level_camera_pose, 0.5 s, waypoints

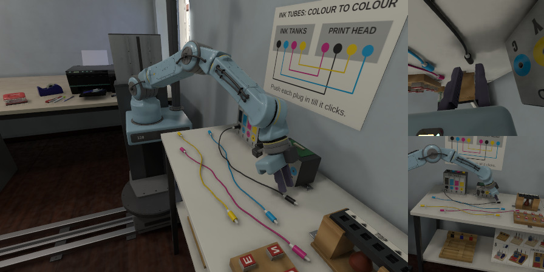R 226 346 413, 32 87 -38, 77 -1 64, 23. Camera 388, 1 46 89, 100 -2 0
R557586353532587462577499564023

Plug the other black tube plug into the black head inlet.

R558593349531586460579499561023
